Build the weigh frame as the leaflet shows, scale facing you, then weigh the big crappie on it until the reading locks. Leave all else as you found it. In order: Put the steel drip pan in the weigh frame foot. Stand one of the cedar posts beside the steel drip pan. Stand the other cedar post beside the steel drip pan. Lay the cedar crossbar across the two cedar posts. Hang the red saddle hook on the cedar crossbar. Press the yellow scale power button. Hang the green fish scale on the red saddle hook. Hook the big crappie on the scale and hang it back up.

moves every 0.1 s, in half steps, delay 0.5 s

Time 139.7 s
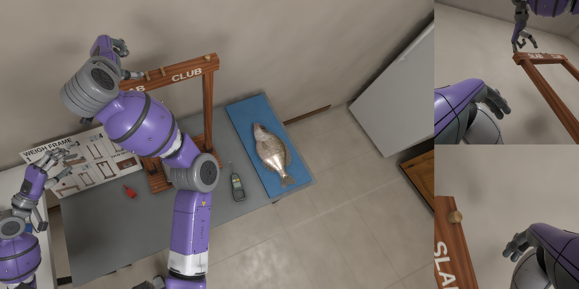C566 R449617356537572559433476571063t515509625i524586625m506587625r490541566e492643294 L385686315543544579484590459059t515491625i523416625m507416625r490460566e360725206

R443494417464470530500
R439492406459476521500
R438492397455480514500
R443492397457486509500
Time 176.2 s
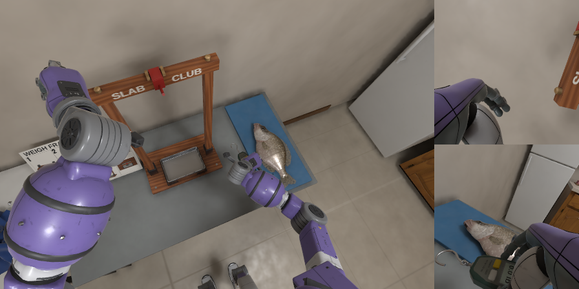C566 R542757345489597521584498554045t515520627i525579626m503581626r490541566e586711275 L424602317427567514515535408070t515496625i523411626m507411625r490460566e438609225

R523430535527476466500e523464512
R520444530526480462500
R518454527526482462500
R513464518525484463500
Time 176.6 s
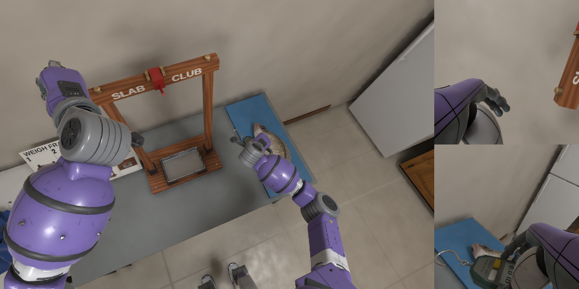C566 R546737354489598518574496568045t515520627i525579626m503581626r490541566e592701281 L424602317427567514515535408070t515496625i523411626m507411625r490460566e438609225

R511468515524486465500
R507474512521488469500
R503482510517490474500
R501490506509494483500
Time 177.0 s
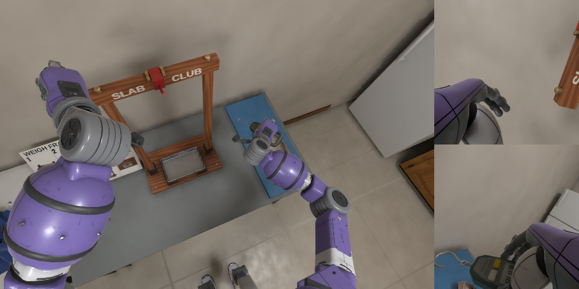C566 R553719364508593536554466577045t515520627i525579626m503581626r490541566e597693284 L424602317427567514515535408070t515496625i523411626m507411625r490460566e438609225

R501496502503498494500
hold
hold
R499500498
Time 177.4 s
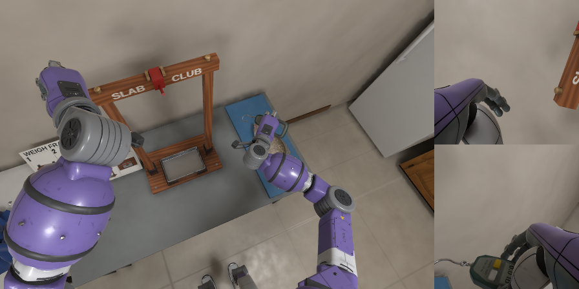C566 R555712368526582552535442574045t515520627i525579626m503581626r490541566e599691284 L424602317427567514515535408070t515496625i523411626m507411625r490460566e438609225

B500498502
B499495505
B497491510
B496487514
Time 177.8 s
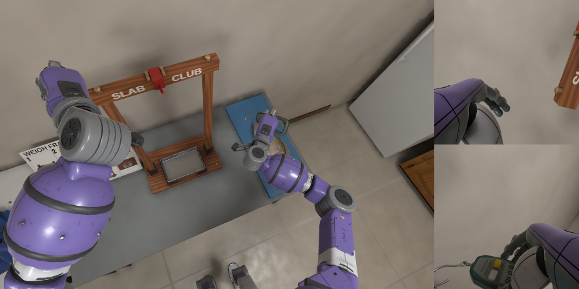C566 R556710369530577556528437572045t515520627i525579626m503581626r490541566e599691284 L424602317427567514515535408070t515496625i523411626m507411625r490460566e438609225

B496483518
B495479522
B494476526
B493473529
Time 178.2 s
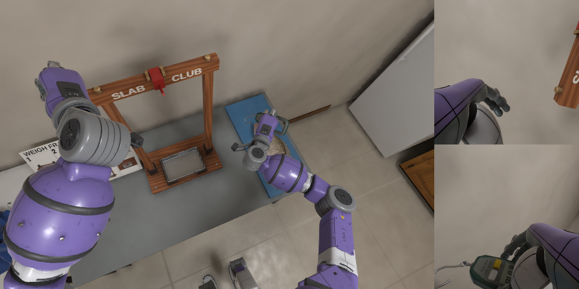C566 R555710369530577556528437572045t515520627i525579626m503581626r490541566e600691284 L424602317427567514515535408070t515496625i523411626m507411625r490460566e439609224

B493470532
B493468534
B492465537
B491463540
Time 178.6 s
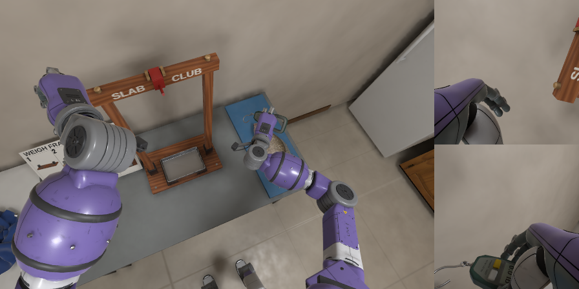C566 R554710371527577558525437573045t515520627i525579626m503581626r490541566e602691289 L425602312427567510519535408070t515496625i523411626m507411625r490460566e444609221

B491462542
B491460544
B491459543
B490458544
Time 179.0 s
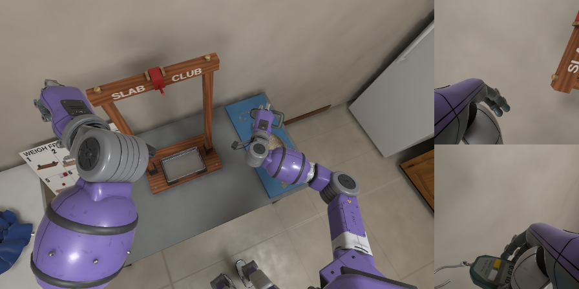C566 R551710374523577559519437575045t515520627i525579626m503581626r490541566e606691297 L427602306426567505526535410070t515496625i523411626m507411625r490460566e454609216

R501500502 B490459544
B490458546
B491458545
B491459544
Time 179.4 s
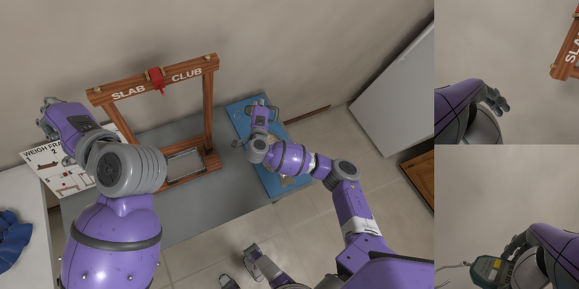C566 R545710379515577562509437577045t515520627i525579626m503581626r490541566e609691309 L432602296426567495538535414070t515496625i523411626m507411625r490460566e468609210

B491461542
B491463539
B492464538
B492467536
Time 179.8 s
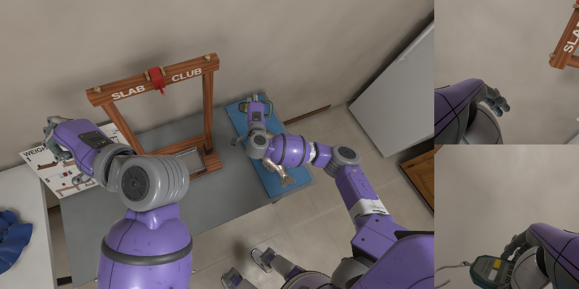C566 R540710384507577563499437577045t515520627i525579626m503581626r490541566e612691321 L437602286427567486548535420070t515496625i523411626m507411625r490460566e485609206

B493469534
B493473530
B494475526
B495479523
